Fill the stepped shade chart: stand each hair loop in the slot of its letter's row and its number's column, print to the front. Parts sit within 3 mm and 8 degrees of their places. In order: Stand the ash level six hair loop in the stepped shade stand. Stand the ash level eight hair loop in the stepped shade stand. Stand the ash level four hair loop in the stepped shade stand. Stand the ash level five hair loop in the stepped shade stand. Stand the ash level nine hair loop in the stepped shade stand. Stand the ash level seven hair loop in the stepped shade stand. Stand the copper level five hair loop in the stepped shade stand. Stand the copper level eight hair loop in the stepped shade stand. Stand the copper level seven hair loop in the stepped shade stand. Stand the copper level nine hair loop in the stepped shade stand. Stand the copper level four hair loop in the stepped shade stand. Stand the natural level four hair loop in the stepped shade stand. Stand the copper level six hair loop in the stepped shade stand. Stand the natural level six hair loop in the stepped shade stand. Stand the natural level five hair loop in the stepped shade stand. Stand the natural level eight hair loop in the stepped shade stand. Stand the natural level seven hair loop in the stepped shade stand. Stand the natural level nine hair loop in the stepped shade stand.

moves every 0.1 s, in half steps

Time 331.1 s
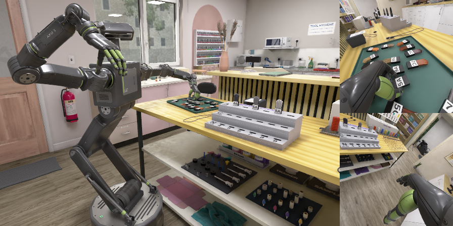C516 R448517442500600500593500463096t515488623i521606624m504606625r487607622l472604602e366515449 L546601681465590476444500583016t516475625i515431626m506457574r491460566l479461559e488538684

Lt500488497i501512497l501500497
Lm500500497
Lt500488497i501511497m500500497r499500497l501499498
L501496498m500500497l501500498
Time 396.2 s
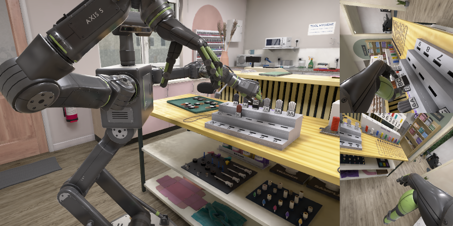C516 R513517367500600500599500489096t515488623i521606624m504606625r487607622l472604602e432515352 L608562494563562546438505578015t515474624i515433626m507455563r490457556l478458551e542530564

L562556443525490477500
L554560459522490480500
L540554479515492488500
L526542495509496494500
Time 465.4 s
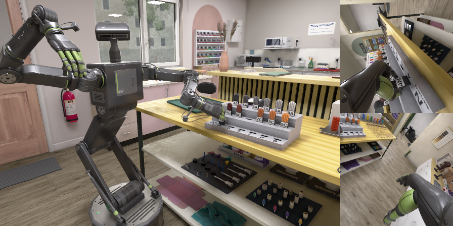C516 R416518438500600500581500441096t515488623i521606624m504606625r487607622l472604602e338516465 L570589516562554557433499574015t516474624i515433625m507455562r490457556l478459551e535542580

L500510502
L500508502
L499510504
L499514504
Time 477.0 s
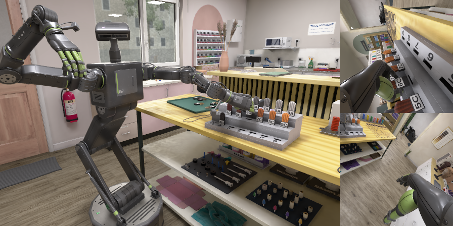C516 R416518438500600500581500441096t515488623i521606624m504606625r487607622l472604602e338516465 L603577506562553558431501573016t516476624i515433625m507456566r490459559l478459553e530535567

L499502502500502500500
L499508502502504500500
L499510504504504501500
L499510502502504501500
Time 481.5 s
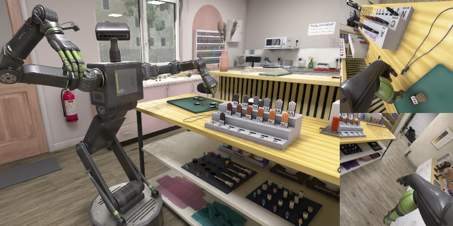C516 R416517439500600500581500441096t515488623i521606624m504606625r487607622l472604602e338516465 L572573604521587544450471582028t515483624i515424625m507456574r490460566l478461559e512533665

L497520608483512513500
L497518608482510509500e421522547
L497518608481510505500e426524540
L497520608480510503500e428524533
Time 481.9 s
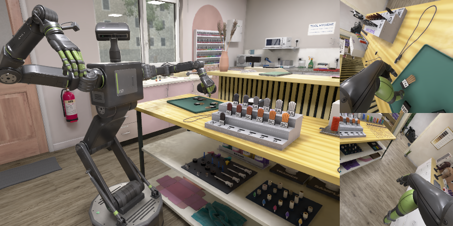C516 R416517439500600500581500441096t515488623i521606624m504606625r487607622l472604602e338516465 L570578627518594530459480589028t515483624i515424625m507456574r490460566l478461559e494537677

L497520608483508498500e436522525
L496520606484506496500
L498520606486504493500
L498522606489502490500
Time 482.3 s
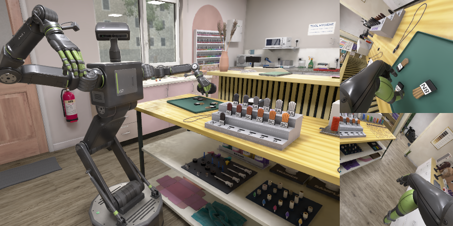C516 R416517439500600500581500441096t515488623i521606624m504606625r487607622l472604602e338516465 L569583654523596515463494593028t515483624i515424625m507456574r490460566l478461559e481542681

L496522606493500489500
L496520604495500487500e474526503
L498520604498498486500e484526500
L497520602503496487500e489522499
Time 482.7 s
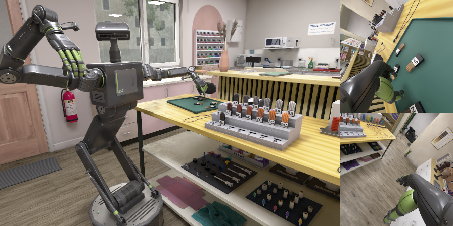C516 R416517439500600500581500441096t515488623i521606624m504606625r487607622l472604602e338516465 L568588678532594512461501592028t515483624i515424625m507456574r490460566l478461559e475547682

L498520596505496486500e496514499
L501522584507496488500e501512498
L501526562506498492500
L499526537
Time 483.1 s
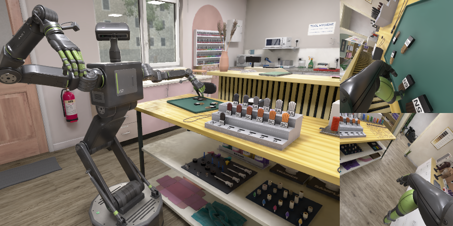C516 R416517439500600500581500441096t515488623i521606624m504606625r487607622l472604602e338516464 L568593694538591516460501591028t515483624i515424625m507456574r490460566l478461559e475550681

L500514516
L500502502502498500500
hold
hold
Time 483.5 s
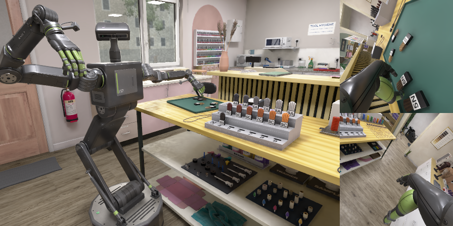C516 R416517439500600500581500441096t515488623i521606624m504606625r487607622l472604602e338516464 L568595696539591517459501591028t515483624i515424625m507456574r490460566l478461559e475551681

L501498498
hold
L503498495
L502498493
hold
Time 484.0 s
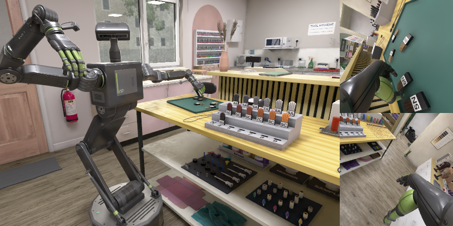C516 R416517439500600500581500441096t515488623i521606624m504606625r487607622l472604602e338516464 L568595695539591517459500591028t515483624i515424625m507456574r490460566l478461559e475551681

L501498496
hold
hold
L501506496
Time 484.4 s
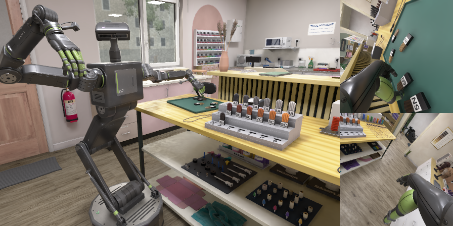C516 R416517439500600500581500441096t515488623i521606624m504606625r487607622l472604602e338516464 L568595695538591517459500591028t515483624i515424625m507456574r490460566l478461559e475551681

L502514493
L502520493
L501522496
L500516498502500500500
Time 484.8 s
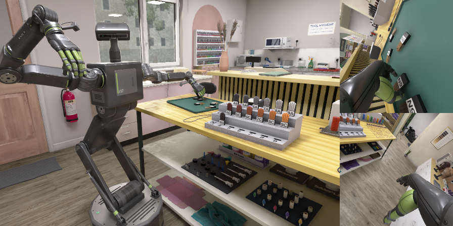C516 R416517439500600500581500441096t515488623i521606624m504606625r487607622l472604602e338516464 L568599694538591517459500591028t515483624i515424625m507456574r490460566l478461559e475552681

L500510500t500494500i500506500
Lt500498500i500502500
L501502498t500493499i501506499m500500499r500500499l501500499
Lt500496500i500505500m499500501r500500501l501500500
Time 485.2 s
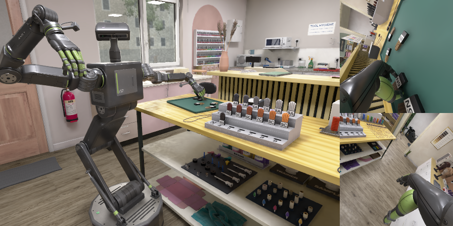C516 R416517439500600500581500441096t515488623i521606624m504606625r487607622l472604602e338516464 L568601695539590518459500591021t515478624i515429625m507456573r490460565l479461559e475553681

hold
Lt500498501r500500501l500500501
Lt500497500i500505500
Lt500496500
Lt500498499i500503499
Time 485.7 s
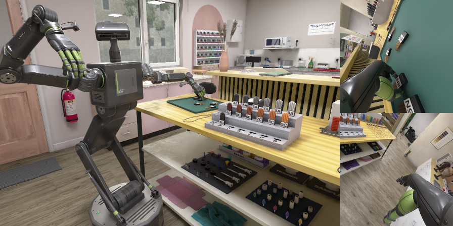C516 R416517439500600500581500441096t515488623i521606624m504606625r487607622l472604602e338516464 L568601695539590518459500591016t515476625i515432626m506457574r490460566l479461560e475553681

L500498498t501493498i501506498m500500498r500500498l500500499
L500486498500496500500t501492498i501508498m500500497r500500497l501500497
L501472496500490500500t501495499i501504499
L500470494500480502500i500504499m500500497r500500497l501500497
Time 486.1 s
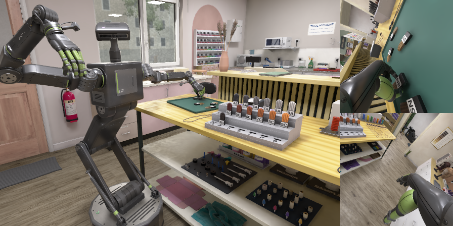C516 R416517439500600500581500441096t515488623i521606624m504606625r487607622l472604602e338516464 L568597694537591520454500589016t515475624i516433625m506456572r490460564l479461557e474552681

L499474490500470502500m500500497r500500497l500500498
L498476486500466500500m500500497
L496476485500466500500
L495478479500466500500m500500498r500499498l500499499
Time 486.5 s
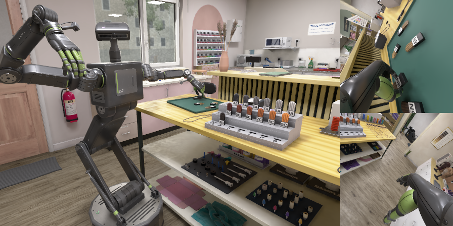C516 R416517439500600500581500441096t515488623i521606624m504606625r487607622l472604602e338516464 L567593693532591528435499576016t515475624i515433625m506456569r490460561l479461555e467549683

L493482473500464500500
L490488468500464500500
L487492464500466500500
L484498463500466500500t500495499i501505499
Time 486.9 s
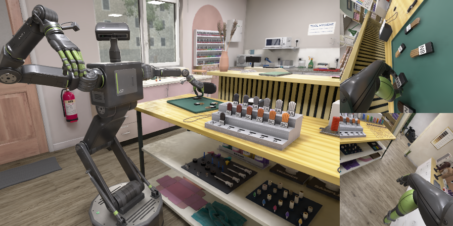C516 R416517439500600500581500441096t515488623i521606624m504606625r487607622l472604602e338516464 L564590686523590536416499554016t515475624i515433625m506456567r490459560l479460555e461542684

L484508461498464500500t500494499i501506499m500499499r500499499l500499499e488488501
L484520463498464500500t500493499i501508499m500499498r499499498l500499498
L488528468498466499500t500491498i501509498m500500497
L493534479498476499500t500490498i501510498m500500497r500499498l500499498
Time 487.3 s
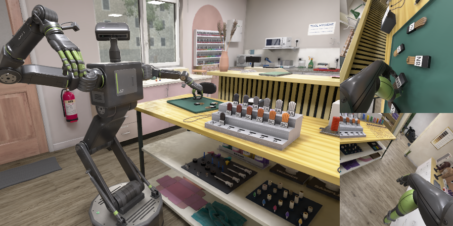C516 R416517439500600500581500441096t515488623i521606624m504606625r487607622l472604602e338516464 L561595678514591539405501532015t515475624i515433625m506456565r490458558l478459553e459541684

L499534488498486499500t500489498i501510497r500499498
L500522494t501491498i501509498m500499499
Lt501495499i501505499
Lt501496499i501504499m500500501r500500501l501501501
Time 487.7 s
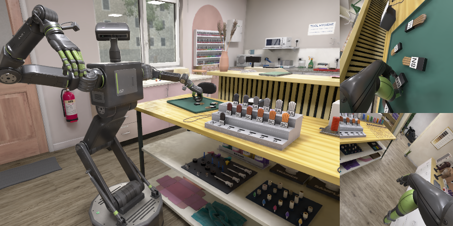C516 R416517439500600500581500441096t515488623i521606624m504606625r487607622l472604602e338516464 L561599677513591539404501528016t515475624i515433625m506455563r490457556l478458552e459543684

Lm500501502r500501502
Lm500501503l501501502
Lt500495499
L500500500
hold
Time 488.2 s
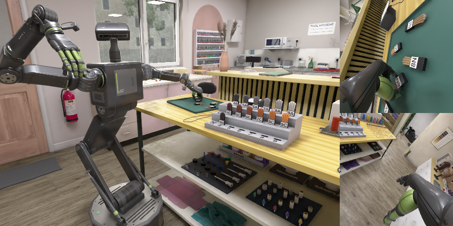C516 R416517439500600500581500441096t515488623i521606624m504606625r487607622l472604602e338516464 L560599678513591539404501528016t515475624i515433625m506456566r490458559l479459554e459543684

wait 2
L502500500
L502504500
L501506498
L501506498
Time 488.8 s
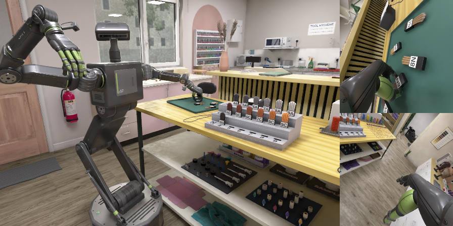C516 R416517439500600500581500441096t515488623i521606624m504606625r487607622l472604602e338516464 L560600678513591539404501528016t515475624i515433625m506456566r490458559l479459554e459543684

L501508498
L500508500
L500498500t501494499i500505499r500500501
Lt502494499
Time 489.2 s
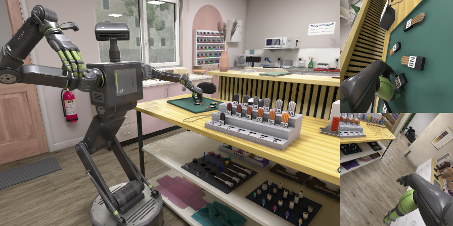C516 R415517439500600500581500441096t515488623i521606624m504606625r487607622l472604602e338516464 L560601678513591539404502528016t514475624i515432625m506456566r490458559l479459554e459543684

Li501506499r500499500
Lr500500499l500500499
Lm500500499
hold
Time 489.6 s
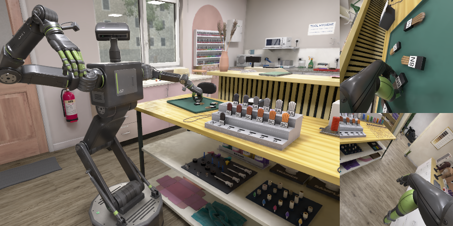C516 R416517439500600500581500441096t515488623i521606624m504606625r487607622l472604602e338516464 L560601678513591539404501528016t515475624i516433625m506456565r490458558l478459553e459543684

Lt500497499i500504499
Lt500499500i500501500m500500501
Lt500502500i500498500m500500501l500500501
Lt500503500i500496500
Lt500507500i500493500m500500501r500500501
Li500493500m500500504r500501504l500500502
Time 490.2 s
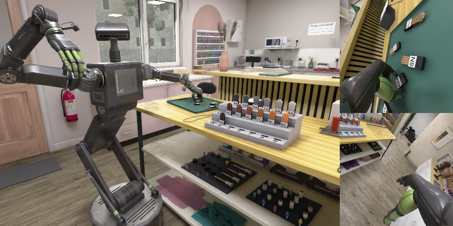C516 R416517439500600500581500441096t515488623i521606624m504606625r487607622l472604602e338516464 L560601678513591539404501528021t515478624i515428625m506456566r490458559l478459554e459543684

Lm500500506r500501504l500500503
Lm500500506r500501504
L501496498m500500504r500500504
L501488498r500500502l500500502
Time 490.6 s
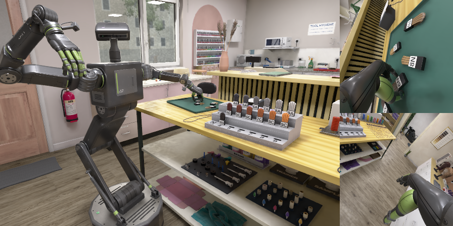C516 R416517439500600500581500441096t515488623i521606624m504606625r487607622l472604602e338516464 L560600678513591539404501528028t515482624i515424625m506456573r490460564l478459557e459543684

L500482500497500503500m500500501r500500502
L501486504483500506500
L503492503470500510500r500500501l501501502
L503494505466500511500e508500500
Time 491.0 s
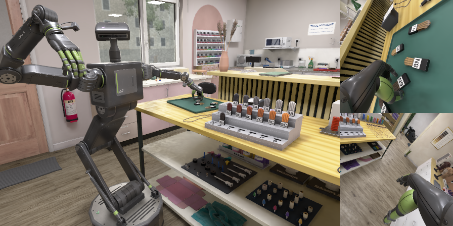C516 R415517439500600500581500441096t515488623i521606624m504606625r487607622l472604602e338516464 L560598678509596528404501528028t515483624i515424625m506456574r490460565l478460558e460540684

L503494505466500511500l501501501
L505494505464500511500
L503494503464500511500
L503494503464500511500
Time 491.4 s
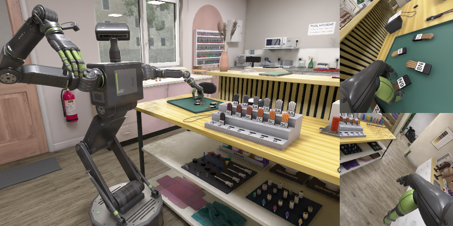C516 R416517439500600500581500441096t515488623i521606624m504606625r487607622l472604602e338516464 L560597679500600497404500528028t515483624i515424625m506456574r490460566l479461559e463543684

L503496503464500511500
L503496503466500511500
L503496503466500511500
L501496506466500511500
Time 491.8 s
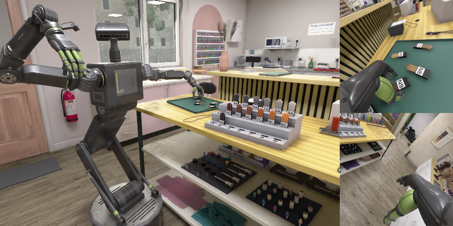C516 R416517439500600500581500441096t515488623i521606624m504606625r487607622l472604602e338516464 L560596679493596474404500528028t515483624i515424625m506456574r490460566l479461559e469547683

L501498506466500511500
L503498505466500513500
L503498503470502512500
L502498500483500506500
